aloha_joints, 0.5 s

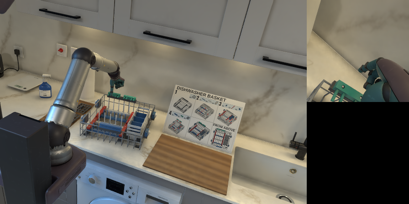R joints -7 48 -5 66 11 28 -10, 753 80 140, 1 1 -100, 99 13 1, 68, tips 15 -8 124, 18 103 125, 6 45 83, -10 40 66, -22 39 60. Torso joints 784. Base. Camera -634 -571 900, 85 23 -47, 33 -94 13
[-0.129, 0.841, -0.086, 1.159, 0.200, 0.489, -0.179, 0.70, 0.015, -0.008, 0.124, 0.018, 0.103, 0.125, 0.006, 0.045, 0.083, -0.010, 0.040, 0.066, -0.022, 0.039, 0.060, 0.784, 0.000, 0.000, 0.000]

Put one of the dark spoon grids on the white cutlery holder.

[-0.157, 0.825, -0.098, 1.195, 0.196, 0.468, -0.158, 0.56, 0.015, -0.001, 0.124, 0.015, 0.091, 0.125, 0.006, 0.044, 0.074, -0.010, 0.040, 0.066, -0.021, 0.039, 0.060, 0.784, 0.000, 0.000, 0.000]
